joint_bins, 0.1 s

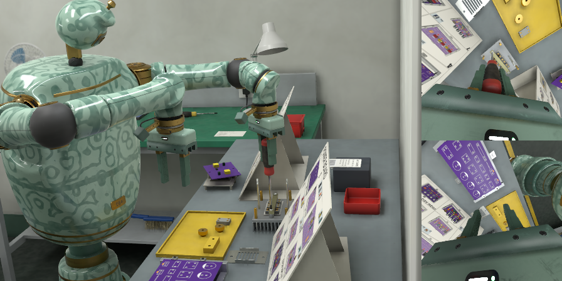R joints 108 28 -92 110 -115 110 -44, 417 -83 245, -1 0 -100, -100 1 1, 50. L joints 95 43 -83 97 128 -118 -27, 505 217 207, 1 1 -100, -86 52 0, 29. Torso joints 334. Base. Camera 1280 -1210 754, -53 80 -29, 84 53 -8

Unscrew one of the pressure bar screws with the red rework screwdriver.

128 128 128 128 128 128 128 116 134 128 119 127 129 135 170 45 128 128 128 128
